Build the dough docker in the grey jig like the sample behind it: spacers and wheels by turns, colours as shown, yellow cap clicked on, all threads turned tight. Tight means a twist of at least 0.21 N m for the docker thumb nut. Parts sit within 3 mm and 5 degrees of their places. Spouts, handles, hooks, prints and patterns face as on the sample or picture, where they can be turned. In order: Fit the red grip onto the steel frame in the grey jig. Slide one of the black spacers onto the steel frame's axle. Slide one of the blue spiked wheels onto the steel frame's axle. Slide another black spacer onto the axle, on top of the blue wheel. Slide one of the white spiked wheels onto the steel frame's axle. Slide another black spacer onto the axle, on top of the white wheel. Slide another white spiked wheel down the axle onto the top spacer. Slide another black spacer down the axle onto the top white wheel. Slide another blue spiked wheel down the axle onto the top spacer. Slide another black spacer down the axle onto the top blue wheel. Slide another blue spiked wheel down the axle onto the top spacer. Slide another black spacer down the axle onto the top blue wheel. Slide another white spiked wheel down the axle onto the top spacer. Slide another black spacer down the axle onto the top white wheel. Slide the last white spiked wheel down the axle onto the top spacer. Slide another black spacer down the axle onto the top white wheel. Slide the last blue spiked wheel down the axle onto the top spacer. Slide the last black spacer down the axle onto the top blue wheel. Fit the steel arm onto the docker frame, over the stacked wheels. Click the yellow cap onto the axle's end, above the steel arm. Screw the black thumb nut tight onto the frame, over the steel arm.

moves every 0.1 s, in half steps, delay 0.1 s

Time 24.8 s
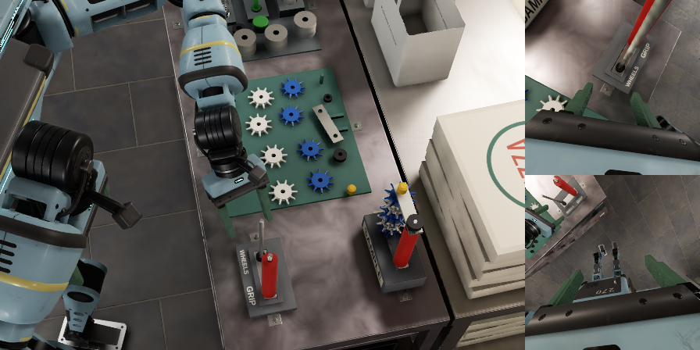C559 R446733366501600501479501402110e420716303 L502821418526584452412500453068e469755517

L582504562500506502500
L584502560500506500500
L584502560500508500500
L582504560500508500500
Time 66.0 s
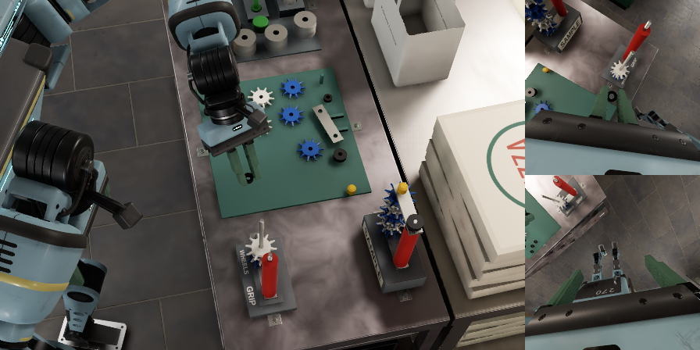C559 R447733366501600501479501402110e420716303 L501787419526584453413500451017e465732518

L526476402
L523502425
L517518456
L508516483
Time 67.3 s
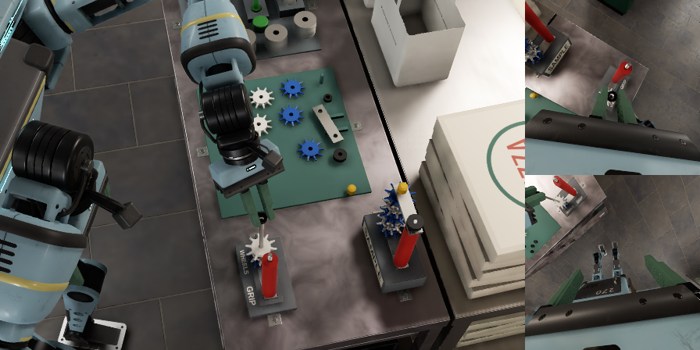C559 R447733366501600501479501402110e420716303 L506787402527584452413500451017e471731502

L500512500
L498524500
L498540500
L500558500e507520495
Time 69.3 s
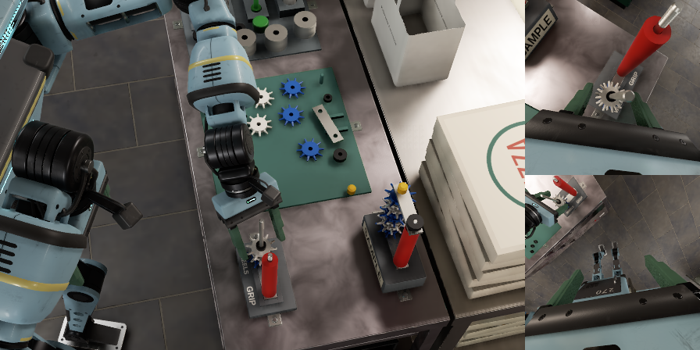C559 R447733366501600501479501402110e420716303 L506814402526584452413500451067e475743500

L481486539500498500500
L472484564500490500500
L470490582500482500500e469488574
L497502591500474500500e467494573
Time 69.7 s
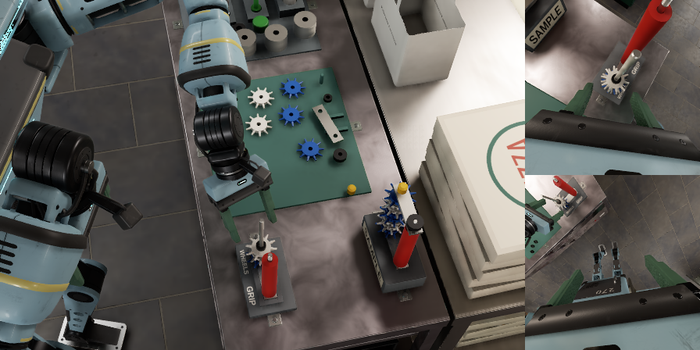C559 R447733366501600501479501402110e420716303 L501811414530584454416500445067e470741512

L531512591500468500500
L553518588500464500500
L561522585502464500500
L563522583502464500500e482512532
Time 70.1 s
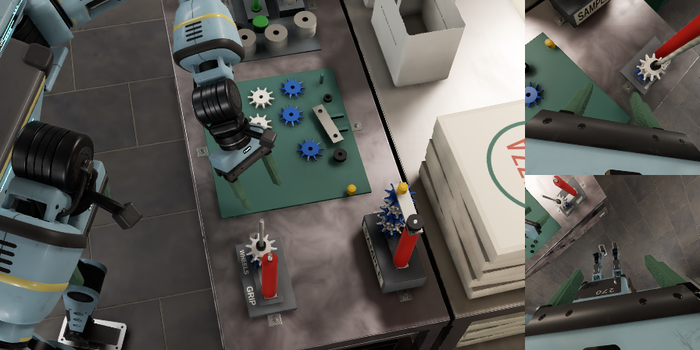C559 R447733366501600501479501402110e420716303 L510814433540584463433500426067e465744523

L561522583500464500500e483510526
L561520585500464500500e485512524
L561520585502464500500e487514522
L561522583502464500500e490516517
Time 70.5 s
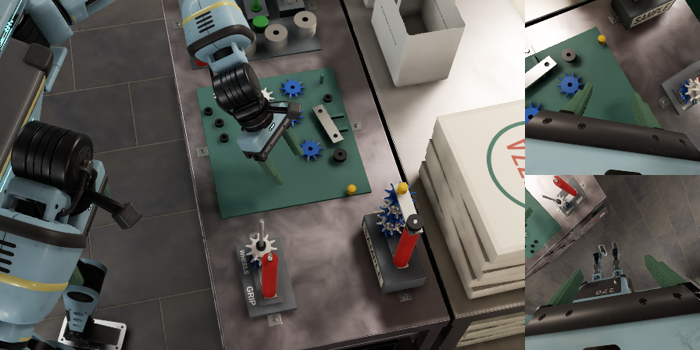C559 R447733366501600501479501402110e420716303 L522819449547584473452500412067e462746528

L558520579500466500500e493514511
L542524563500472500500e497508504
L529518541500480498500e500508500
L514512518
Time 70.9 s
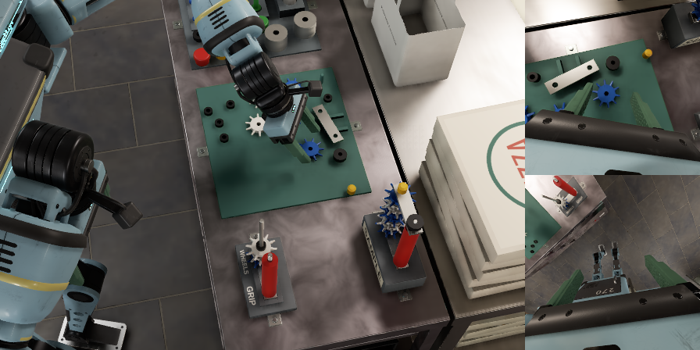C559 R447733366501600501479501402110e420715303 L533823465553584485474500403067e460749530

hold
hold
L500498500
L500502500
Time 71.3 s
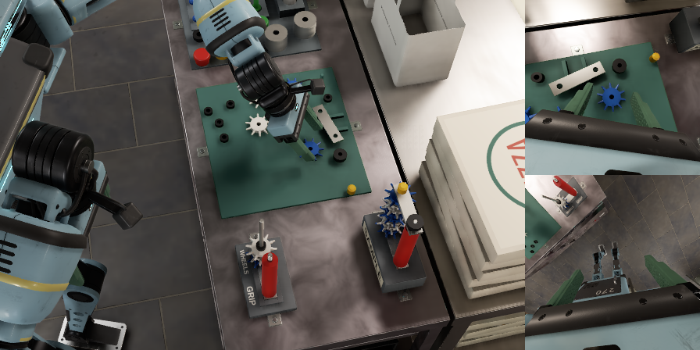C559 R447733366501600501479501402110e420716303 L534824466553584486475500403067e460750530

L500512498
L498522496
L498524498
L498520500
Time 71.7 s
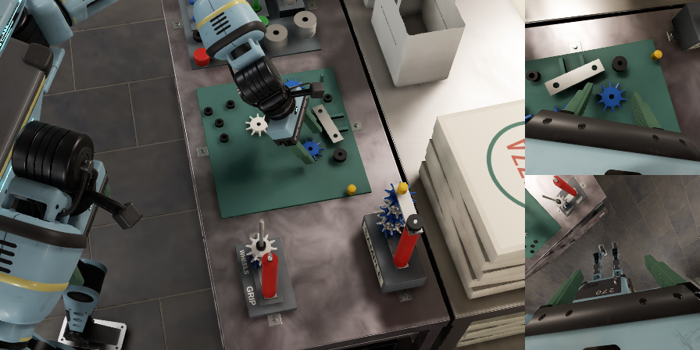C559 R447733366501600501479501402110e420716303 L533828466553584486475500403067e461751530

L500510500
hold
hold
hold
L500502500500500500460
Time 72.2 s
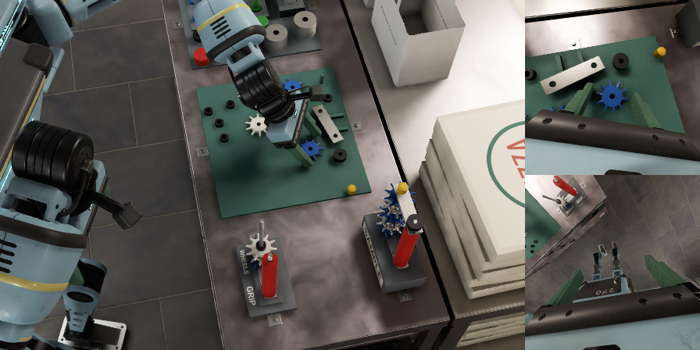C559 R447733366501600501479501402110e420716303 L533829466553584486475500403067e461752530

L500500500500500500460
L500500500500500500460
L500500500500500500490
L500488498500502500490
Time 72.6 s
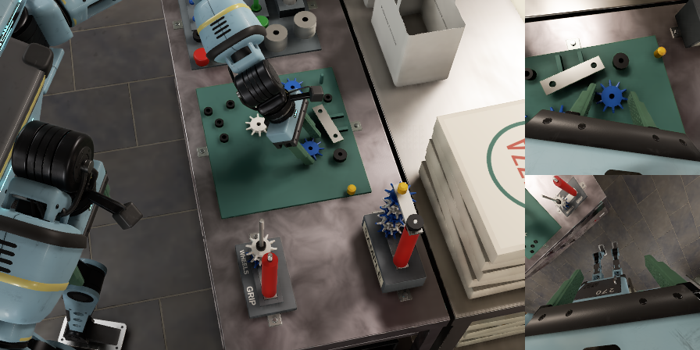C559 R447733366501600501479501402110e420716303 L533829466553584486475500403057e461752530

L498464496500504500490
L492444485500512500500
L484436466500524502500e493466505
L475438447500534502500e498468498
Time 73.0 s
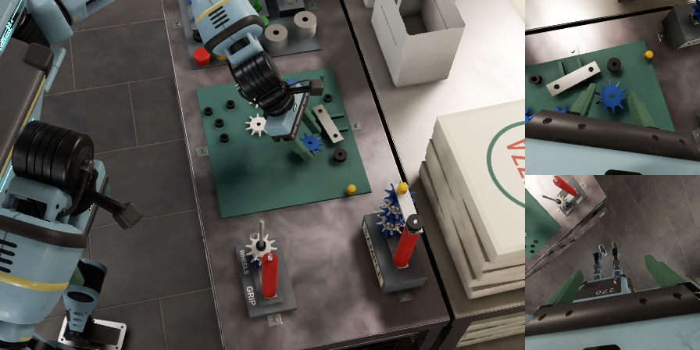C559 R447733366501600501479501402110e420716303 L531819462551584481466500406057e460748531

L470444435500538500500e501474494
L467448431500538500500e503472490
L465448432500538500500
L465450432500538500500
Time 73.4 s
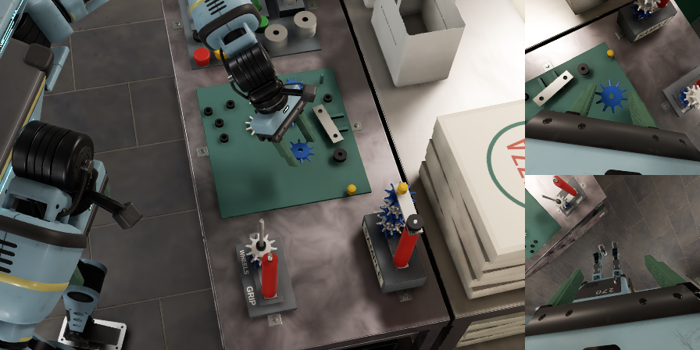C559 R447733366501600501479501402110e420716303 L526808450545584470444500417057e460743530

L463454432498538502500
L465448432498538502500
L466450434500538500500
L464450434500538500500e513478472
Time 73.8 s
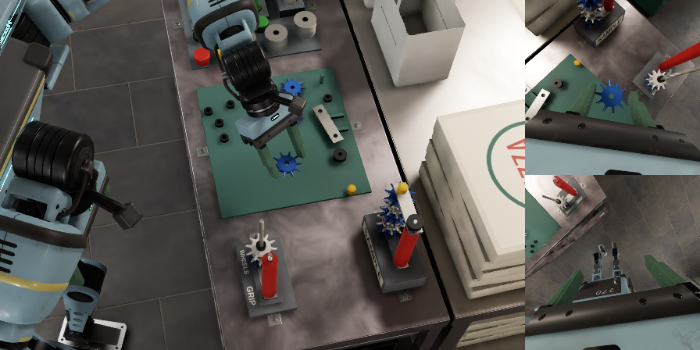C559 R447733366501600501479501402110e420716303 L517796433533584457421500439057e463738524

L464450434500538500500e514478468
L465452432498538500500e518486464
L469460427498538500500e521492459
L472470423500536500500e526492446
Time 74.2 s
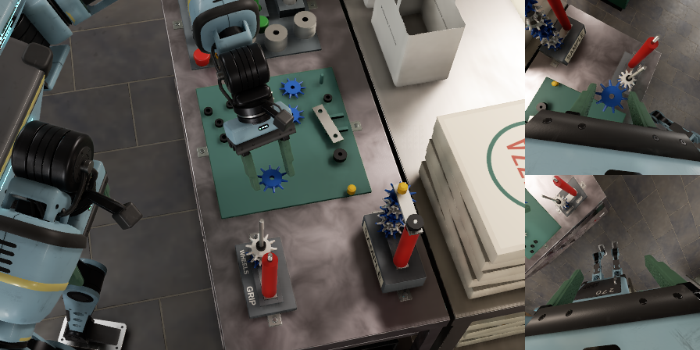C559 R447733366501600501479501402110e420716303 L509786418520584449407500464057e466735517

L480480416500532500500e529498438
L487494425500524500500e526500436
L491516445
L496518468
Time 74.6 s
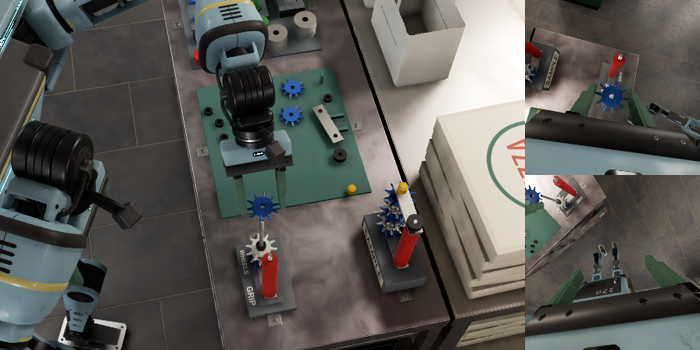C559 R447733365501600501479501402110e420716303 L506785403511584447402500480057e472734504

L499512490
hold
hold
hold
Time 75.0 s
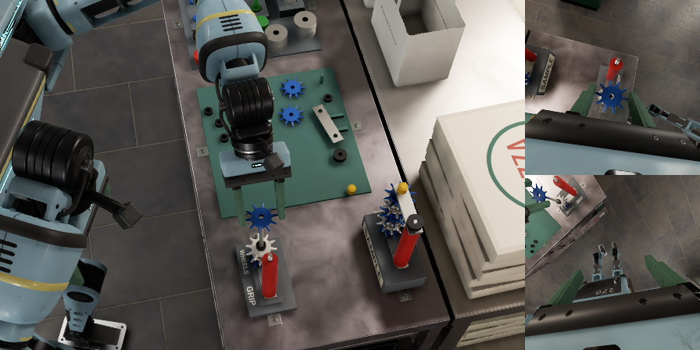C559 R447733366501600501479501402110e420716303 L506787402511584447402500480057e472735503

L502502500
hold
L502504500
L500506500
L500508500
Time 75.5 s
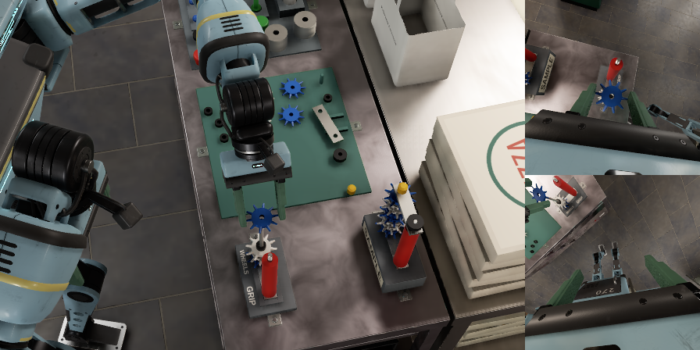C559 R447733366501600501479501402110e420716303 L506787402511584447402500480057e472735503

L500512500
L500522500
L500536500
L500552500
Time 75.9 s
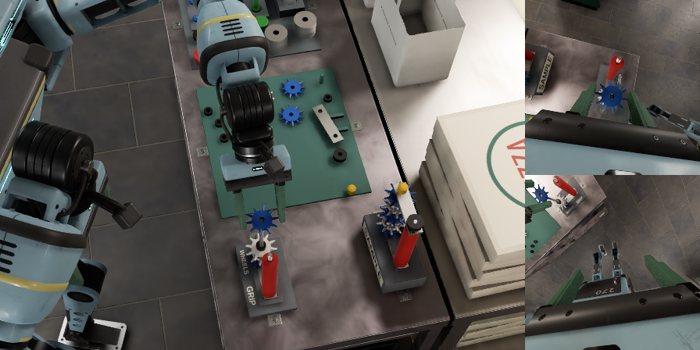C559 R447733366501600501479501402110e420716303 L506791402511584447402500480057e473738503

L500566500
L498574500
L498570500
L500554500e505520493
